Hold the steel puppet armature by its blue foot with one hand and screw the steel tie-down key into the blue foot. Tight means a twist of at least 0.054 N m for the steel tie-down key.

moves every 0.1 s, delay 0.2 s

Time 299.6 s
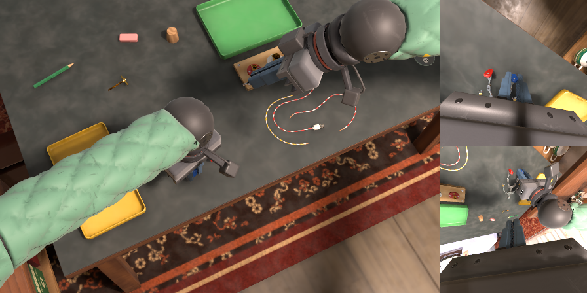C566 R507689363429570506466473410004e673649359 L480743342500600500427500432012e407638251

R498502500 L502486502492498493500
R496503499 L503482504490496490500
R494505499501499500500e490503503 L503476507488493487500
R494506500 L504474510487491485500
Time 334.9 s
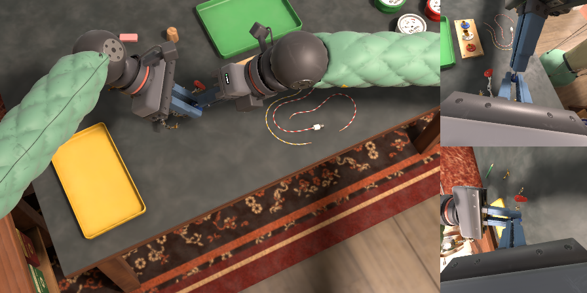C566 R486711365430571506571569515005e649690364 L484718365570571494492500400012e404650251

hold
R502499499500500500500
R501499499503497500500
R501499499517483499500
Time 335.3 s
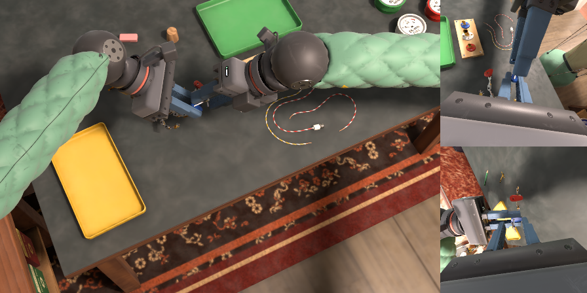C566 R486711365429571506571570510035e649690364 L484718365571571494492500400012e404650251

R501498499531468497500
R501497499539460497500
R501498499541459497500e499483502
R502499500541459497500
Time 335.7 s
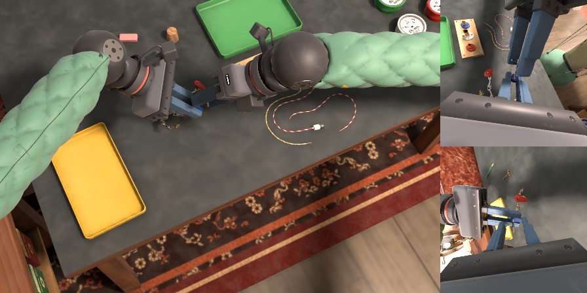C566 R486711365430571505563559550035e650686364 L484718365571571494492500400012e404650251

R501498499541459497500
R501498499540460497500
R501498499541459497500e498485501
R501498499540459497500
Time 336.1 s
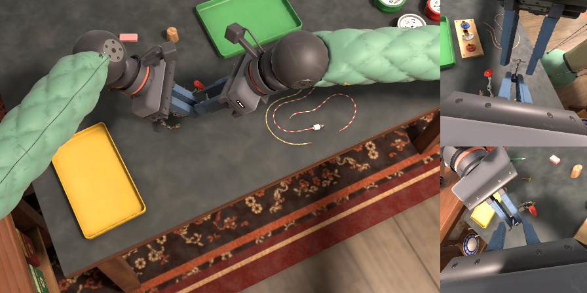C566 R486711365430571506525518595035e650680365 L484718365571571494492500400012e404650251

R501498499540459497500
R501499499541459497500
R501498500541459497465e496489501
R501498499541459497500
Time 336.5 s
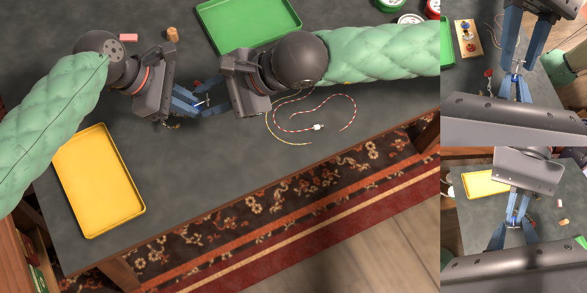C566 R486711365430571505461455581035e651672365 L484718365571571494492500400012e404650251

R501498499539461497500
R502500499524476498500
R501498500510491499500
hold
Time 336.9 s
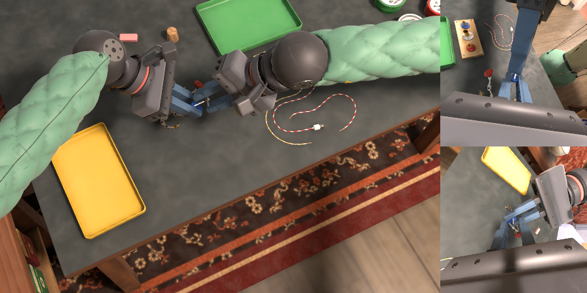C566 R486711365429571506432430522014e651668365 L484718365571571494492500400012e404650251

R502498499500500500500
hold
hold
hold
R501498499484516501500e496507500
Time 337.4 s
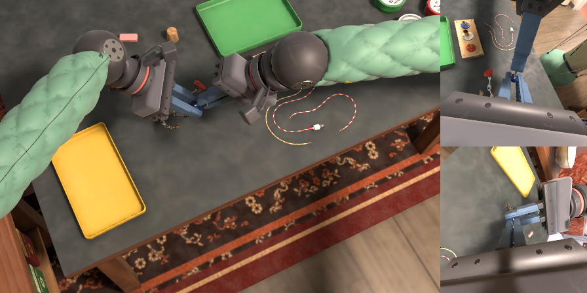C566 R486711365430571506430429511004e651667365 L484718365571571494492500400012e404650251

R501498499467533503500 Le503506507
R501498499460540503500
R502496500459541504500
R502500499459541504500
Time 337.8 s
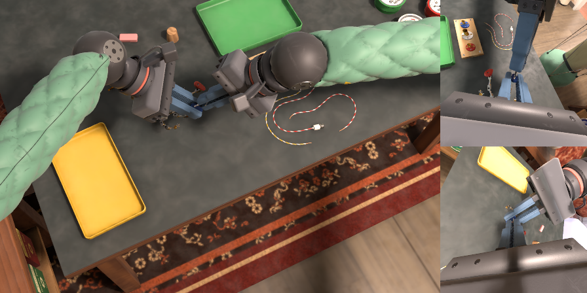C566 R486710365430571506445441559004e651669365 L484718365570571494492500400012e404650251

R501499499459541504500
R501498499460541503500
R501498499460541503500
R501498499459542504500e496520499
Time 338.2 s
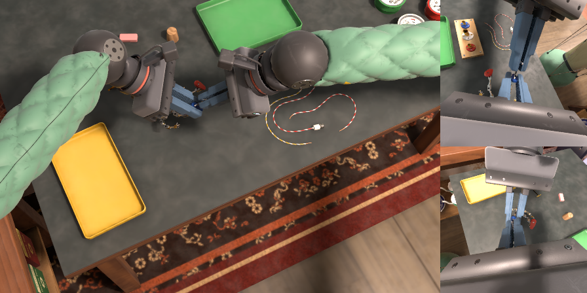C566 R486711365430571506496489599004e650677365 L484718365570571494492500400012e404650251

R501498499460541504500
R501498500460540504500
R501499499459541504500e495522498
R501498500459541503500
